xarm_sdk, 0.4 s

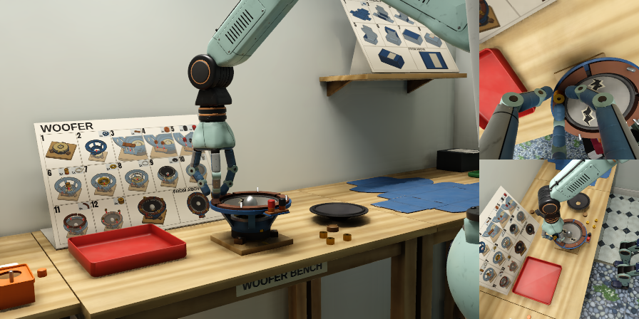R 532 195 114, 1 0 -100, -84 -54 0, 23, tips 0 -20 147, 17 9 147, -17 10 147. Base. Camera -349 746 321, 81 -57 -14, -58 -82 -3
arm.set_servo_cartesian([531.9, 194.8, 114.2, -179.7, -0.3, -57.6])
arm.set_gripper_position(138)
arm.move_thumb(0.0, -19.6, 146.8)
arm.move_index(16.9, 9.1, 147.0)
arm.move_middle(-17.1, 9.9, 147.0)
base.move(0.0, 0.0, 0.0)

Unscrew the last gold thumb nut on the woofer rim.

arm.set_servo_cartesian([531.9, 194.8, 114.2, -179.7, -0.3, -57.4])
arm.set_gripper_position(0)
arm.move_thumb(0.0, -9.5, 146.0)
arm.move_index(9.1, 5.1, 146.1)
arm.move_middle(-8.3, 5.3, 146.3)
base.move(-0.1, -0.2, 0.0)
